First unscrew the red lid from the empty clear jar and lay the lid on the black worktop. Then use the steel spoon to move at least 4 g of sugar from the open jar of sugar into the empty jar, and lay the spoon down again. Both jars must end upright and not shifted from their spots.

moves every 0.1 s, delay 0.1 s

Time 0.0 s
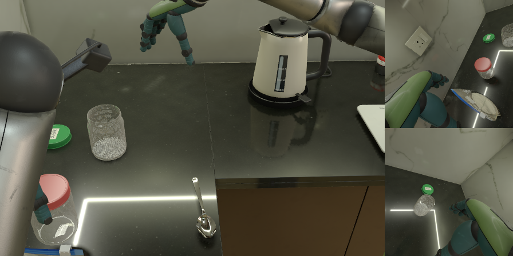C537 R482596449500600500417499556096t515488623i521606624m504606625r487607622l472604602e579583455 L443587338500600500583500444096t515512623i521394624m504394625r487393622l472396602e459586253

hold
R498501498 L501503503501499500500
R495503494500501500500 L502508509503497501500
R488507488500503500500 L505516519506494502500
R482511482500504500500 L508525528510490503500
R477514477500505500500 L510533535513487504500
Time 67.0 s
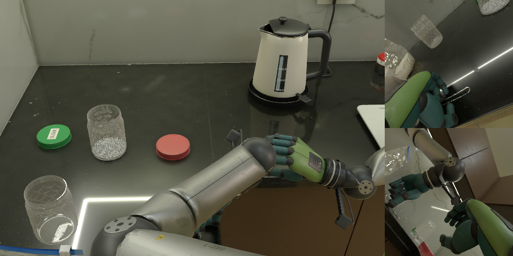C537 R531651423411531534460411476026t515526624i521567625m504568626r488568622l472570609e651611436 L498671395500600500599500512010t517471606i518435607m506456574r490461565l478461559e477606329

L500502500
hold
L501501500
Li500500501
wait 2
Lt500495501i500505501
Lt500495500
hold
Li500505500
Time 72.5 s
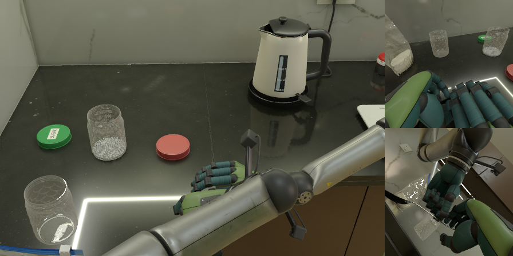C537 R499653400405530496474411462019t515529624i521564625m504563625r488564622l472566609e624626437 L498656393493586551599500513000t517464606i519444607m507455565r490458557l478459552e467606313

Rt500503500i500495500m500501500r500494499l500495500
Rt500504500i500495500r500499499l500495500
Rt500504500i500499500l500494500
Rt500504500r500502500l500494500
Rt500504500l501494500
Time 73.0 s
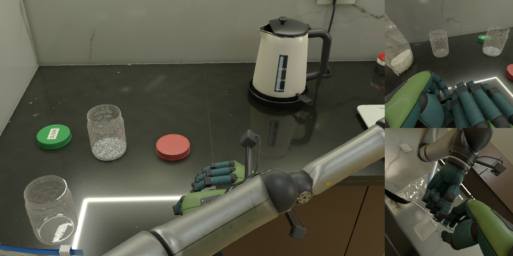C537 R499653400405530496474411462012t515535624i521560626m504564625r488561621l472558609e624626437 L498657393493586551599500513000t517464606i519444608m507455565r490458557l478459552e467606313

Rt500504500
Rt500504500
Rt500504500l500499500
Rt500504500
Rt500502499i500496499m500499500l500505500
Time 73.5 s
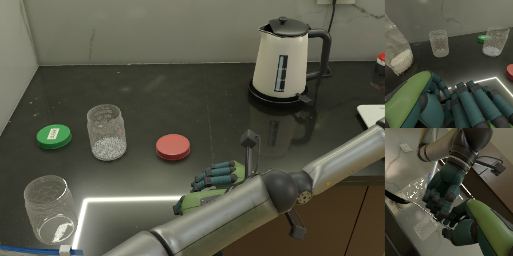C537 R499653400405530496474411462006t516541624i521561626m504564625r488561622l473553609e624626437 L498656393493586551599500513000t517464606i519444608m507455565r490458557l478459552e467606313

Rt501509496i500492498m500497499r500499500
Rt502516492i499488496m500495498r500498499
Rt502517492i499487495m500495498r500497499
Rt501516493i499486495r500497499 Lt502497499i501505497
Rm501496499l500499500
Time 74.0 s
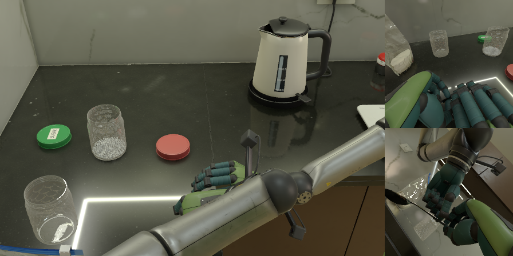C537 R499653400405530496474411462000t516546622i521559626m504560624r487561621l473558609e624626437 L499656393493586551599500512000t517464605i518444608m507455565r490458557l478459552e467606313

hold
Rt501515493i499485494r501496499
Rt501516492m500496498
Rt501517492
Ri499485494
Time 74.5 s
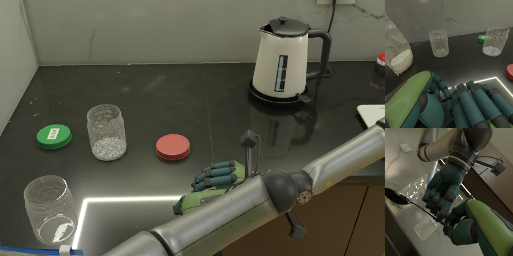C537 R499653400405530496474411462000t516546622i521559626m504560624r488560622l473557609e624626437 L499656393493586551599500512000t518464605i518444608m507455565r490458557l478459552e467606313

hold
hold
hold
hold
Lt500499500i500503499
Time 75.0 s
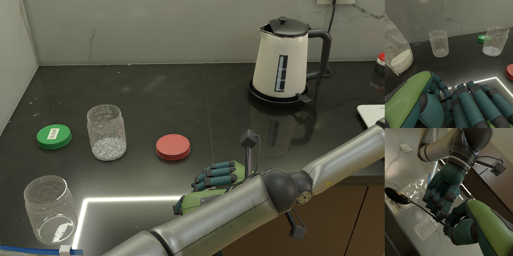C537 R499653400405530496474411462000t516546622i520559626m504560624r488560622l473557609e624626437 L498656393493586551599500512000t518464605i518444608m507455565r490458557l478459552e467606313

Lt499500500i500500499
Lt500501500i500499500
Lt500502500i500498499
Lt501503500i500498500
Lt500504500i499497499
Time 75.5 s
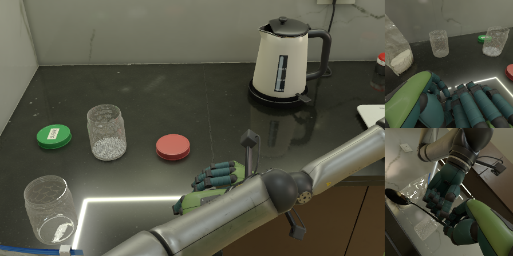C537 R499654400405530496473411462000t516546622i520558625m504560624r488560622l473557609e624626437 L498656393493586551599500513001t517465605i518442608m507455565r490458557l478459552e467606313

Rt501516493i500484494r500496498 Lt500508501i499491499m500501504r500501502l500501502
Lt499511501i498487499m500500506r500501504
Lt499509502i499490500m500501507l501502505
Lt499505500m500500505
Lr500500502l501501504
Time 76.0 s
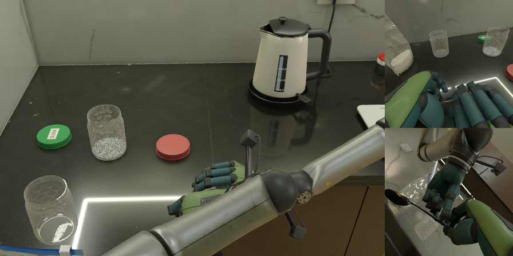C537 R499654400405530496473411462000t516546622i521558626m504559624r487559621l473557609e624626437 L498656393493586551599500513019t517477607i517429608m507456571r490459561l479461556e467606313

Lm500500502r500500502l500500502
Lr500500502l500500502
Lr500500502
Lr500500502
hold
Lr500501501
L500499500
L500496498r500500501
L500491495
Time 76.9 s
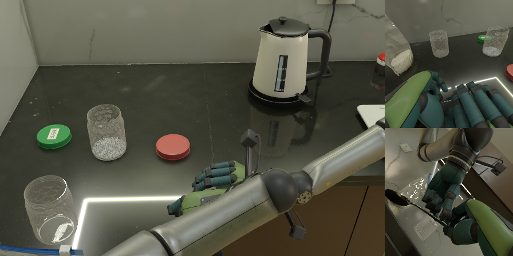C537 R499653400405530496474411462000t516546622i521558626m504559624r487559621l473557609e624626437 L499656392493586551599500513020t516478606i517428608m507456574r490460566l479461559e467606313

L501485491e494492496
L501478487501500500500e492489494
L499473486504500500500t499506501i499494500e491489489
L494471486508500501500t499511507i498489507e489489483
L488471491513499502500t499514513i498485515
